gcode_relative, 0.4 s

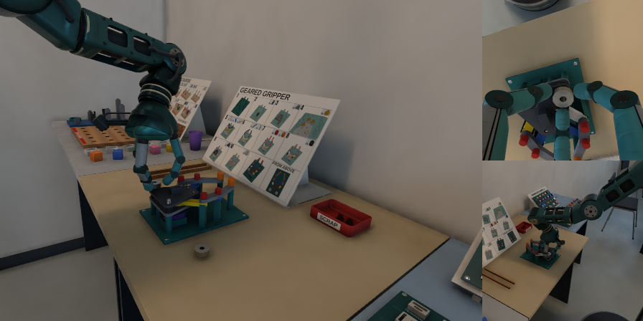R 485 96 90, 1 1 -100, 67 75 1, 31, tips 0 -24 152, 21 12 152, -21 12 152. Base. Camera 333 -452 318, 53 79 -31, 84 -53 7

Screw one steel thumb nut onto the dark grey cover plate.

G91 G1 X0.1 Y-0.3 Z0.0 A-0.6 B0.1 C44.9 S31.6
